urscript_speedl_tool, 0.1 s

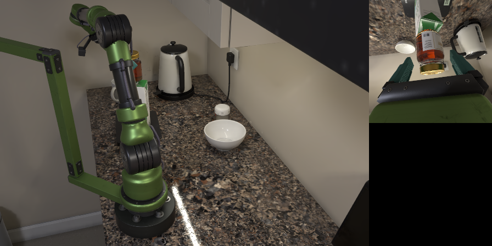R -201 465 1190, 57 79 24, -38 0 92, 94. Camera 763, -1 52 86, 100 1 0

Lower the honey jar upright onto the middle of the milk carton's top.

speedl(in_tool([0.003, 0.004, -0.193, 0.00, 0.00, 0.00]), a=5)
rq_move(1)
